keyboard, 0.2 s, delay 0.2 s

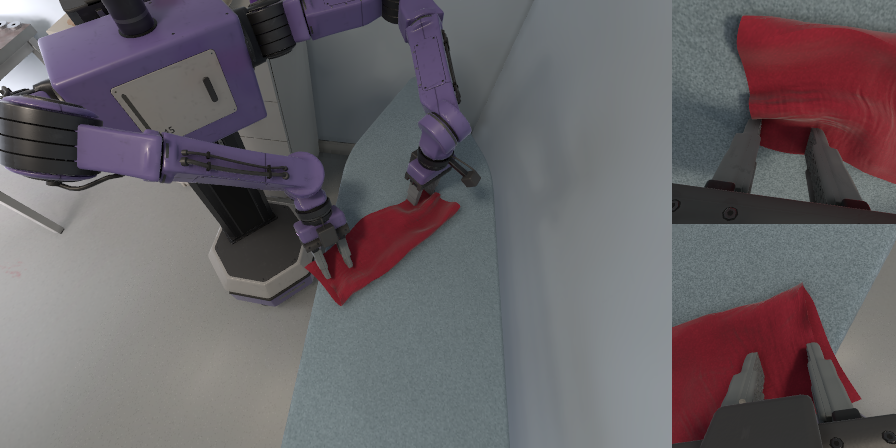R -24 613 238, 27 82 -51, -89 0 -47, 42. L 180 619 423, 0 100 0, -81 0 -59, 42. Camera 1512, -4 87 48, 100 4 0

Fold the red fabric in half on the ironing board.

R> a1 s1 z2 L> d1 w1 z3
